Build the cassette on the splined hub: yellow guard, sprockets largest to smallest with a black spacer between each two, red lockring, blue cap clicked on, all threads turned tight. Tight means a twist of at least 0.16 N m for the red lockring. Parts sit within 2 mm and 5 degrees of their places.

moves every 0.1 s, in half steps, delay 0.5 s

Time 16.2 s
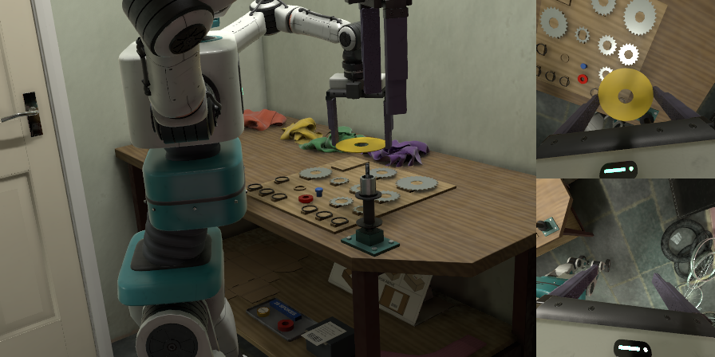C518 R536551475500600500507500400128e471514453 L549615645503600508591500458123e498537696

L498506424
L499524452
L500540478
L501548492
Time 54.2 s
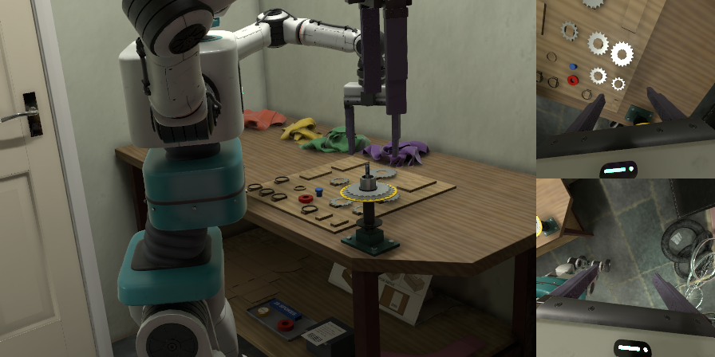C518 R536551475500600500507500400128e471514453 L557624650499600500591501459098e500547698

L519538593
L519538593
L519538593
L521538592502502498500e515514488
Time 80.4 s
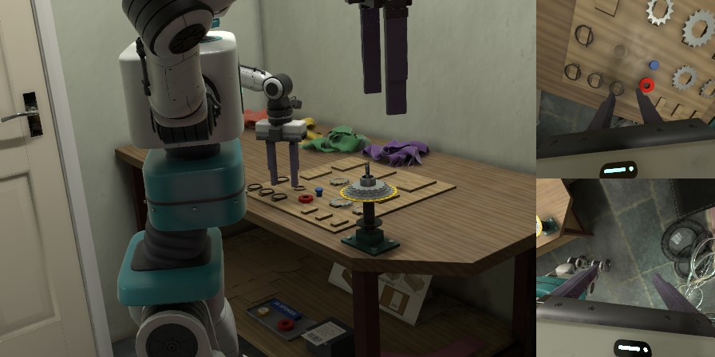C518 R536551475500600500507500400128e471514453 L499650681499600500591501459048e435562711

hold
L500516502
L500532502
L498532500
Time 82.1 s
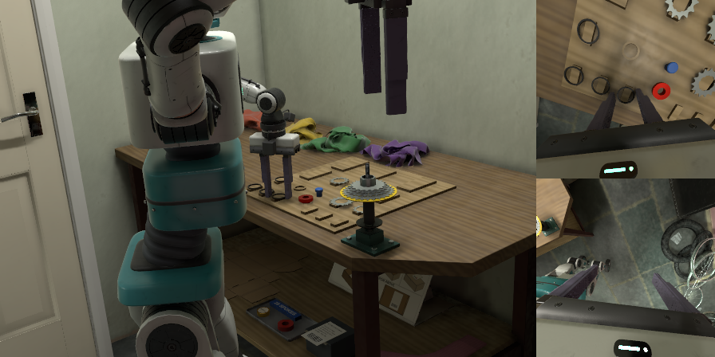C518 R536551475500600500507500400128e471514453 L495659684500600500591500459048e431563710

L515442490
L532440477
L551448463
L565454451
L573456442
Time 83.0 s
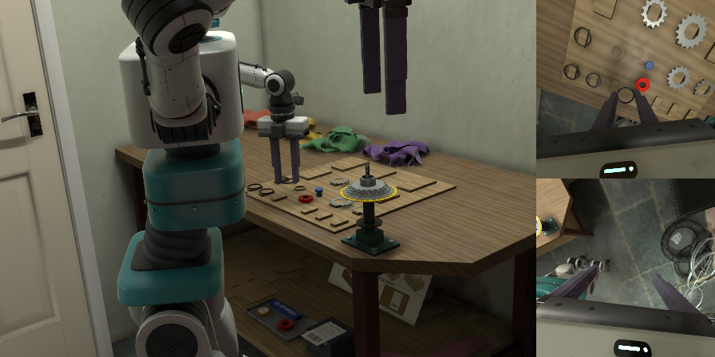C518 R536551475500600500507500400128e471514453 L504645678500600501591500459039e436562711

L542452415e600458472
L540454416
L540454414
L540454414
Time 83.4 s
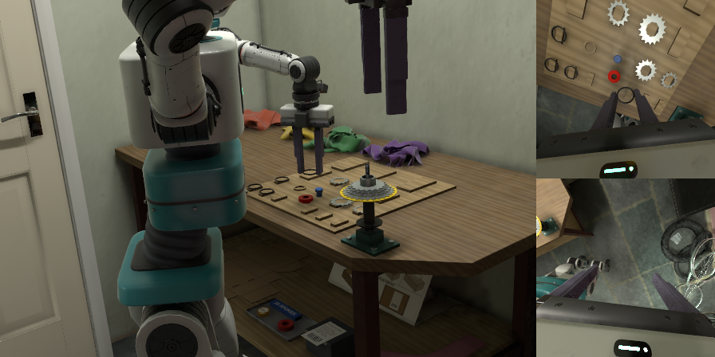C518 R536551475500600500507500400128e471514453 L519635662500600501591501459039e462558713

L540454414
L540454414
L541456411e569464431
L542462413e563466427
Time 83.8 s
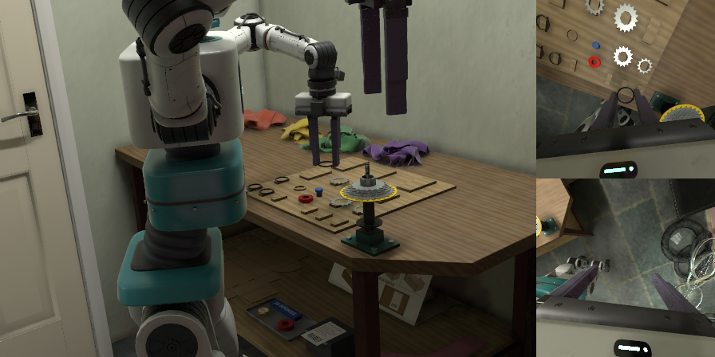C518 R536551475500600500507500400128e471514453 L528625643500600501591501459039e485549707

L544478419
L543496429
L531520453
L518538476
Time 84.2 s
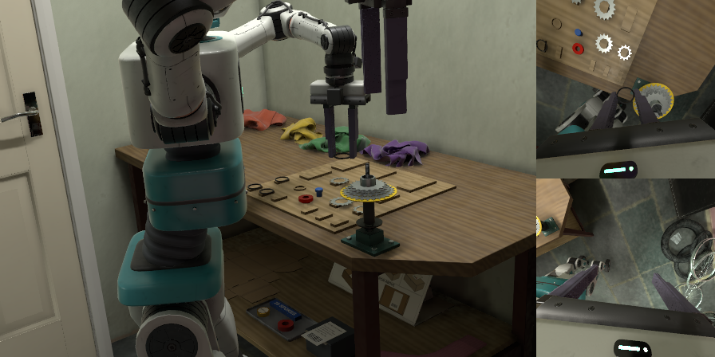C518 R536551475500600500507500400128e471514453 L536614624500600501591501459039e504542694

L507546491
L502544500
L500526500
hold
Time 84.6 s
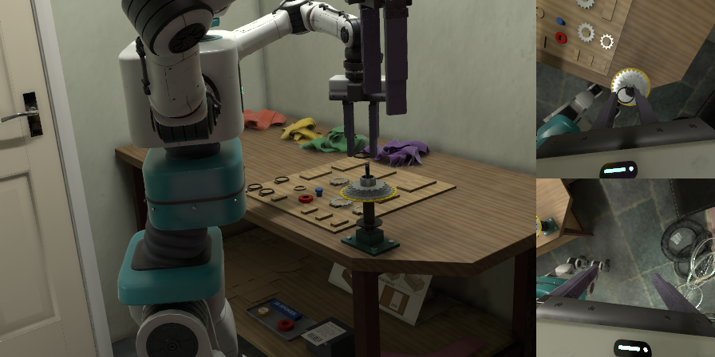C518 R536551475500600500507500400128e471513453 L544611608499600501591501459039e517537677

hold
L500506500
L500514500500498500500
L500524500
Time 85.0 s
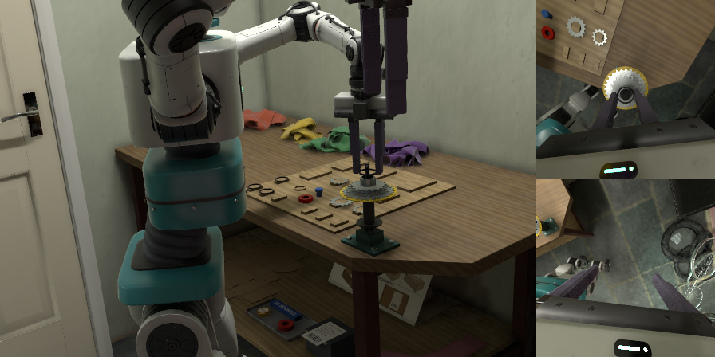C518 R536551475500600500507500400128e471513453 L547620605500600500591500459039e520542674

L500528500
L500520500
hold
hold
L500500500500500500510
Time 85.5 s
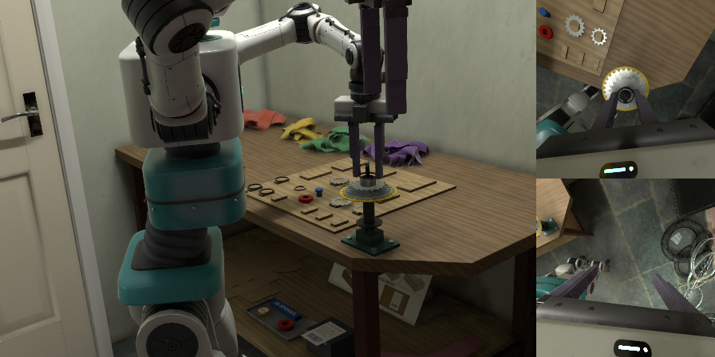C518 R536551475500600500507500400128e471513453 L547622605500600500591500459039e520543674

hold
hold
hold
hold
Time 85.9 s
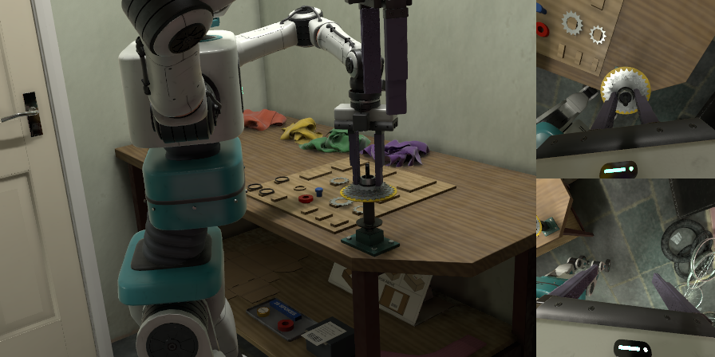C518 R536551475500600500507500400128e471513453 L546626605500600500591500459039e521545674

hold
L500494500
L500468500e496478498
L500442502500500500533e492466499
L501432508e487468507
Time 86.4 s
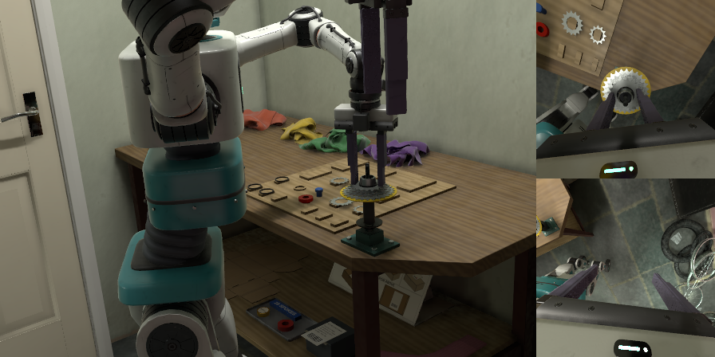C518 R536551475500600500507500400128e471513453 L547626605500600500591500459049e521545674

L502440516e483474514
L504462536
L506486556
L506510576
L505530590
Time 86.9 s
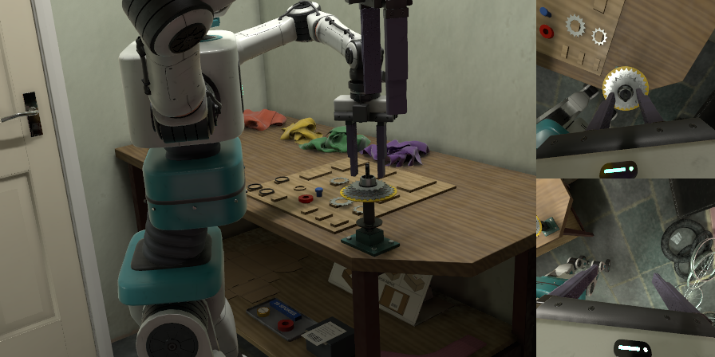C518 R536551475500600500507500400128e471514453 L547619605500600500591500459049e520541674

L505544592
L507550590e455524551
L507554590
L507554590
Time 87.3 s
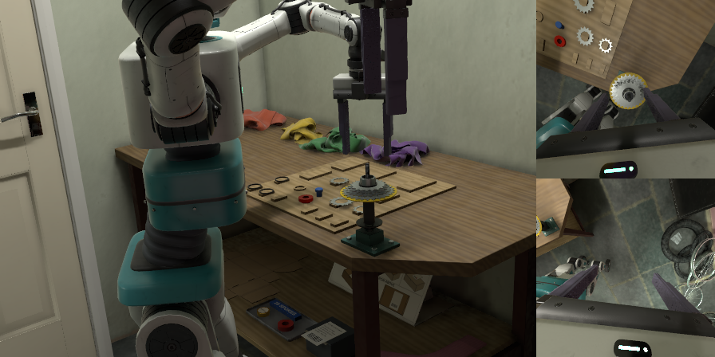C518 R536551475500600500507500400128e471514453 L547610612500600500591500459082e515538680

L507554590
L507554590
L507552588
L507552590
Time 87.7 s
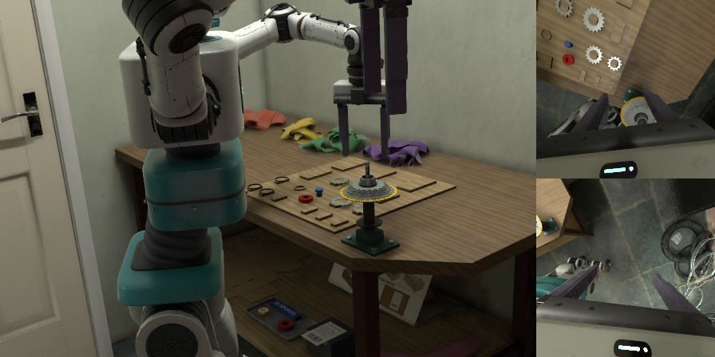C518 R536551475500600500507500400128e471514453 L549619632500600500591500459082e505544693

L507554590500502500500e470516517
L507554588e477514512
L507550586502500500500e481516510
L504548582e485516508
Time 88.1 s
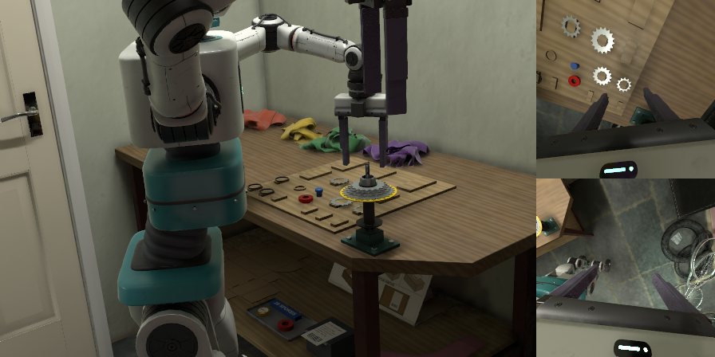C518 R536551475500600500507500400128e471514453 L551630650500600500591500459082e495551702

L505538566
L505526546
L502514524
hold
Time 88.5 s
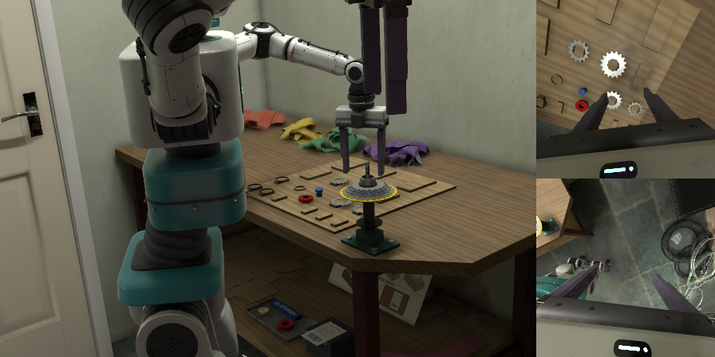C518 R536551475500600500507500400128e471514453 L553643672500600499591500458082e488555706

hold
L500500500
L500502500
L500516500
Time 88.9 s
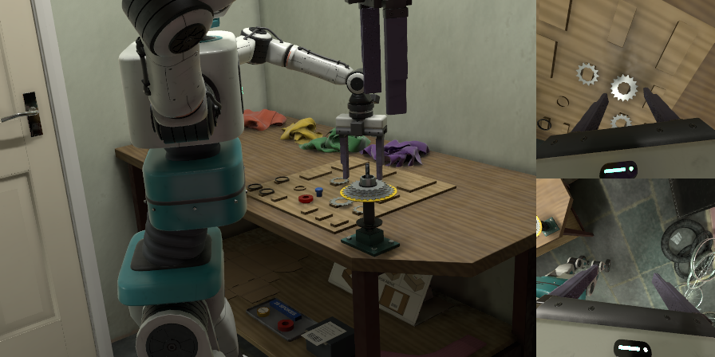C518 R536551475500600500507500400128e471514453 L554652687499600500591501459082e486558707

L500530500
L500532500
L500526500
L498514500
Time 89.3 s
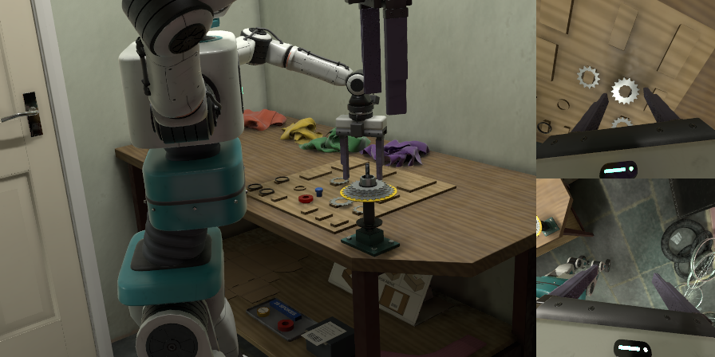C518 R536551475500600500507500400128e471514453 L554652688500600500591501459082e486558707

L500504500
hold
L500500500500500500480
hold
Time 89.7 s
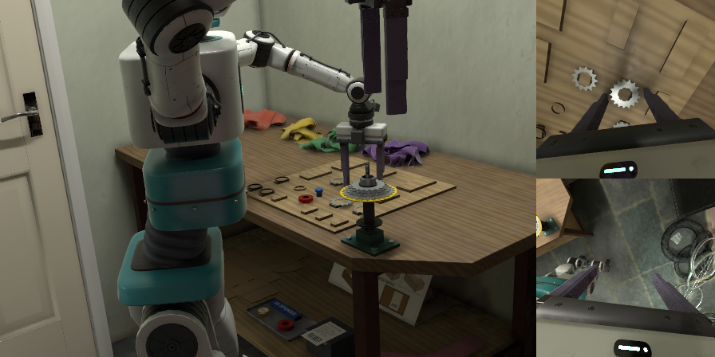C518 R536551475500600500507500400128e471514453 L554658688499600500591501459082e487560706

hold
hold
hold
hold
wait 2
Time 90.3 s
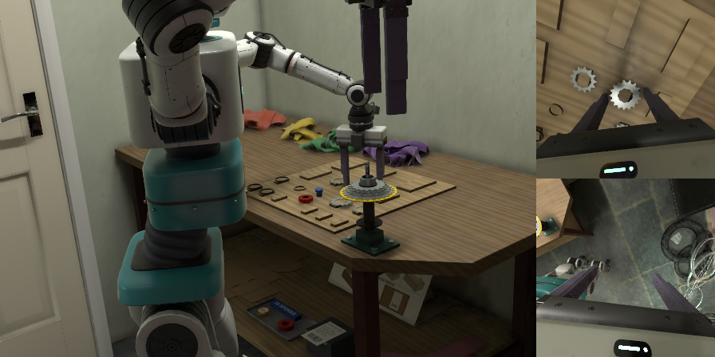C518 R536551475500600500507500400128e471514453 L554659688500600501591501459082e488561706

L499468494
L498438484
L498432458e494474501
L495438430e508474495
L495444414e515476492
L493446410
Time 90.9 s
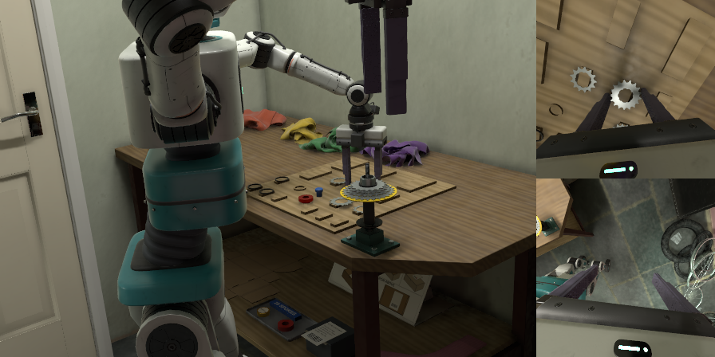C518 R536551475500600500507500400128e471514453 L554659688500600500591501459072e488561706

L493446408
L493448408
L495448408
L495448408e541474472
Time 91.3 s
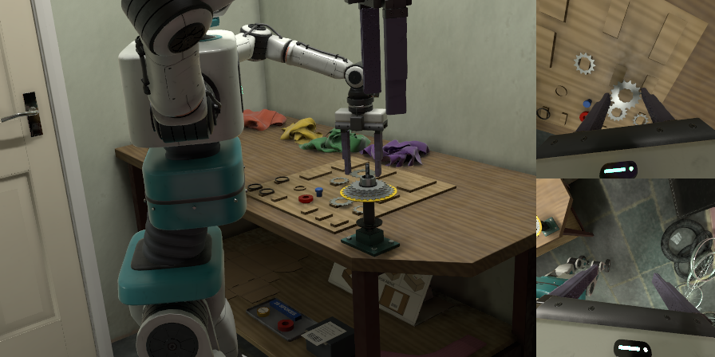C518 R536551475500600500507500400128e471513453 L553644676500600501591500459072e487556707

L493450408e545468465
L493448408
L493448408
L493448408
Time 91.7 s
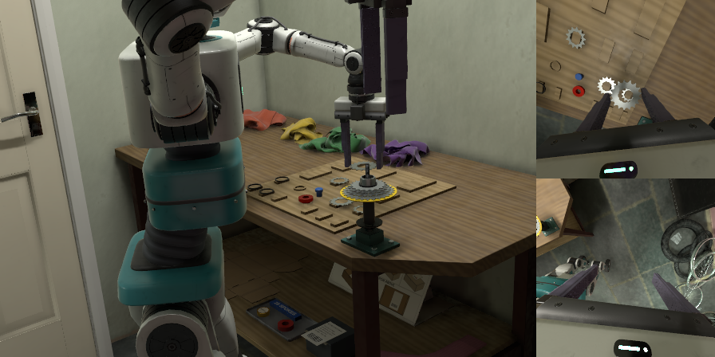C518 R536551475500600500507500400128e471514453 L551632656500600501591500459072e493552703

L493452408
L495460406e544470441
L495478410e542472438
L494496420
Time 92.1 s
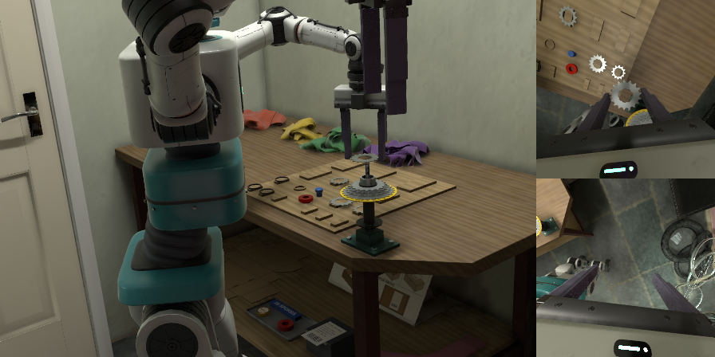C518 R536551475500600500507500400128e471513453 L549620636500600501591500459072e502545696

L495520446
L499538472
L501546492
L500542498
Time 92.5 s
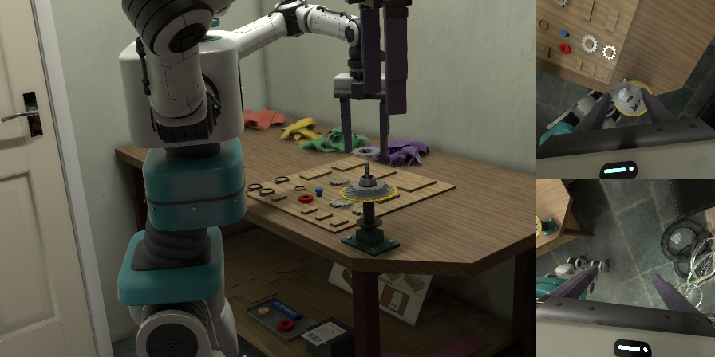C518 R536551475500600500507500400128e471514453 L548611615500600501591501459072e513539683

L500526500
hold
hold
hold
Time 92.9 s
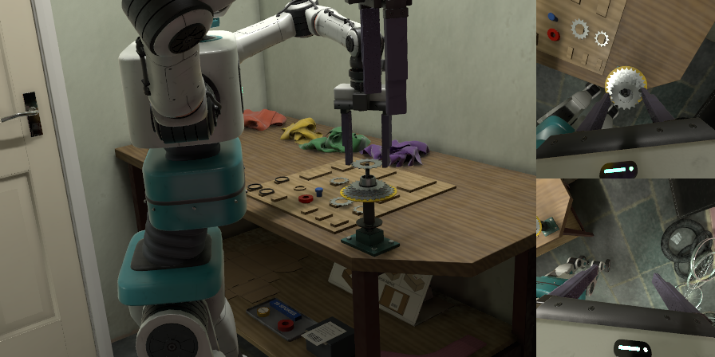C518 R536551475500600500507500400128e471514453 L547616605499600501591501459072e519539674

L500506500
L500514500
L500522500
L500524500
L500516500
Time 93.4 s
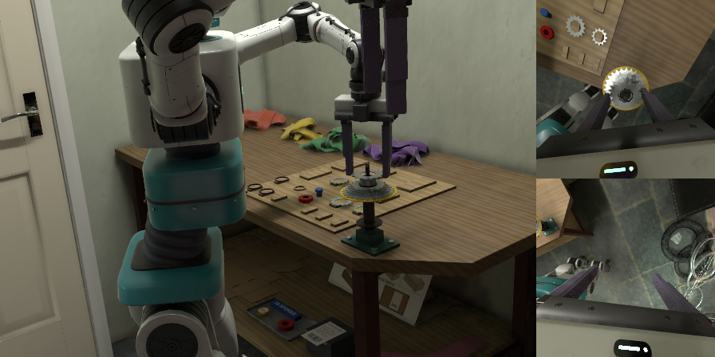C518 R536551475500600500507500400128e471514453 L547621605500600500591501459072e520542674

L500506500
hold
hold
L500500500500500500510
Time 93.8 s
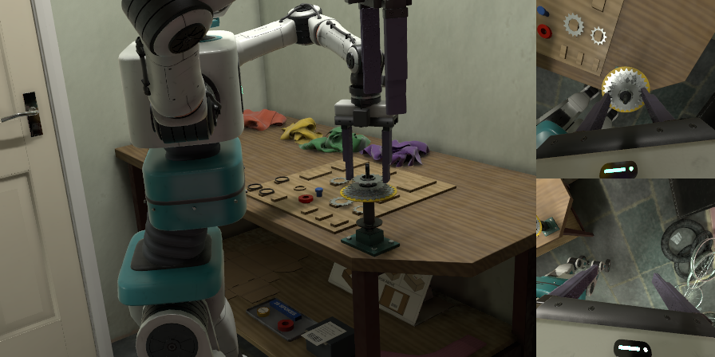C518 R536551475500600500507500400128e471514453 L547624605499600500591501459072e521543674

hold
hold
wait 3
L500494500
L500468500
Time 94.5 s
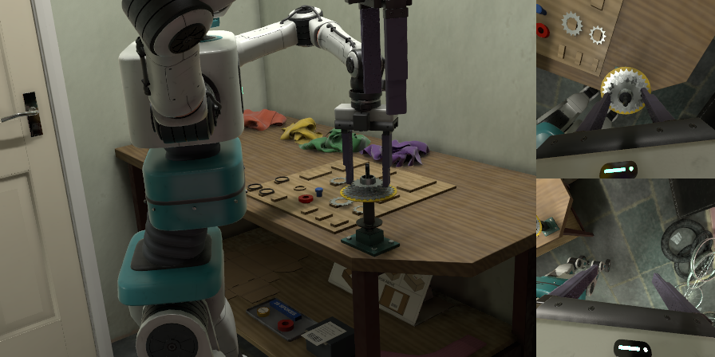C518 R536551475500600500507500400128e471514453 L547626605500600500591500459072e521545674

L500442502
L495434507e486462505
L489440515
L481460530
L471486547
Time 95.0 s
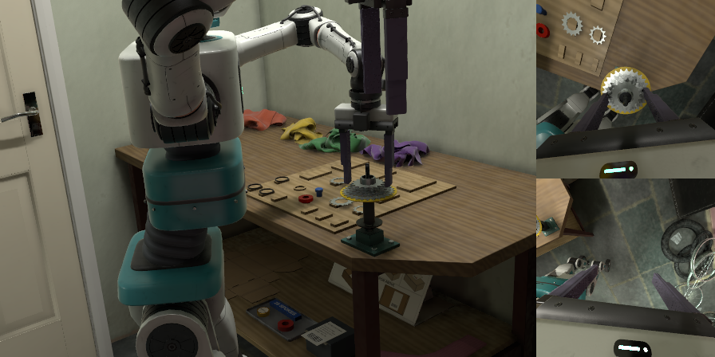C518 R536551475500600500507500400128e471514453 L547626605500600500591500459082e521544674

L460508566
L456522581
L456534587
L461540588
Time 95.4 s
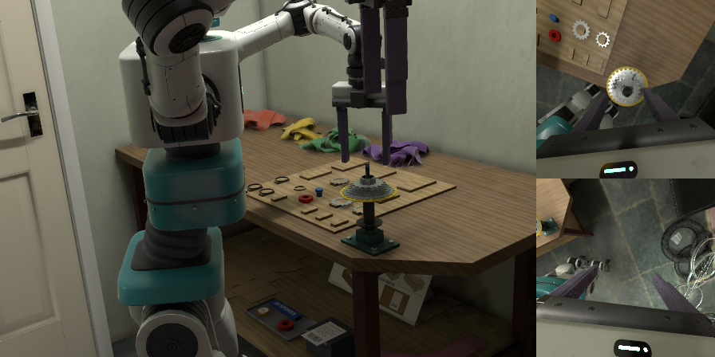C518 R536551475500600500507500400128e471514453 L545612606500600500591500459082e518537676

L463542588e424526560
L460542586
L458540587
L456542587
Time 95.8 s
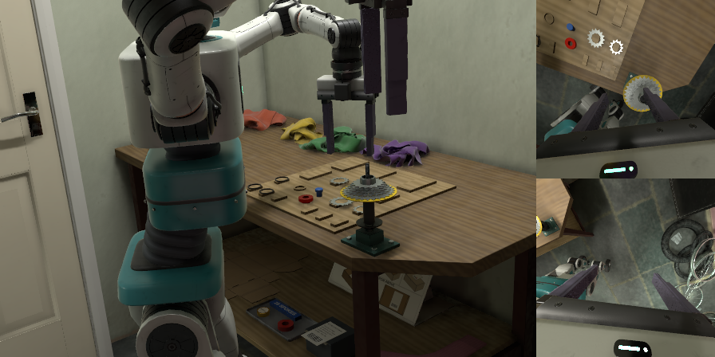C518 R536551475500600500507500400128e471514453 L538613620500600500591500459082e508539689

L456542585
L454542583502500502467
L448540582
L444540580
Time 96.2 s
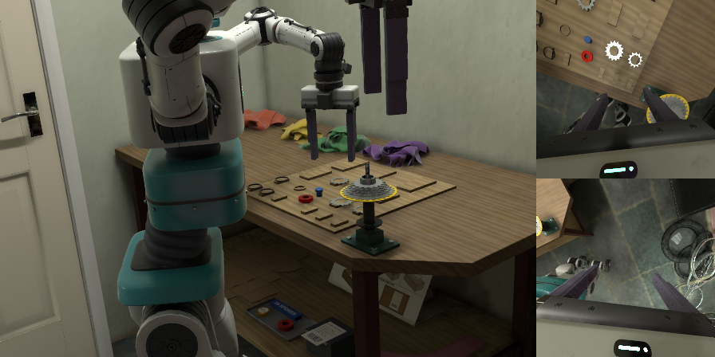C518 R536551475500600500507500400128e471514453 L529622640500600500591500459082e490546704

L441542576
L439542574
L439540572e392522481
L435540569
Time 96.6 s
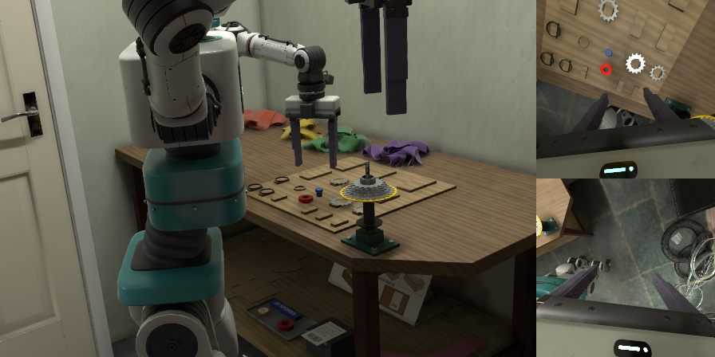C518 R536551475500600500507500400128e471514453 L521630657500600500591500459082e467555713

L434538565500500500500
L434536561
L445530550
L459522534e457504476
